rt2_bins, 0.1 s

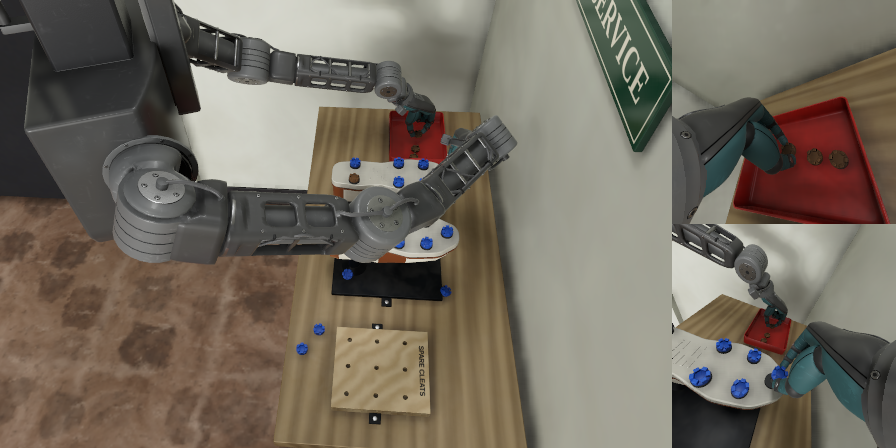R 642 29 193, -21 11 -97, 45 89 0, 10, tips 16 29 124, 15 63 125, 7 45 63, -10 43 55. L 688 303 48, -1 0 -100, -100 -9 1, 10, tips 16 -29 124, 15 -63 125, 6 -45 63, -10 -43 55. Base. Camera 153 -757 1107, 16 60 -79, 96 -27 -1

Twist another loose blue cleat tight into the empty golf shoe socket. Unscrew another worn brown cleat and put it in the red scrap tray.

0 128 129 123 128 128 128 255 128 128 128 128 128 128 128 128 128 128 128 128 128 128 124 128 128 128 255 128 128 128 128 128 128 128 128 128 128 128 128 128 128 128
